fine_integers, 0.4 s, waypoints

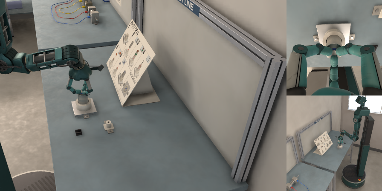R 315 -140 88, 1 0 -100, -84 -54 -1, 11, tips 0 -14 135, 12 7 135, -12 7 135. Base. Camera -298 -1124 887, 58 57 -58, 72 -69 4
31463,-13951,8797,-27519,15130,-140,1103,0,-1383,13471,1185,684,13487,-1206,696,13473,0,0,0

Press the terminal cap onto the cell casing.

31463,-13945,8753,-27515,15140,36,1560,0,-1641,13468,1437,835,13479,-1459,798,13475,2,0,2
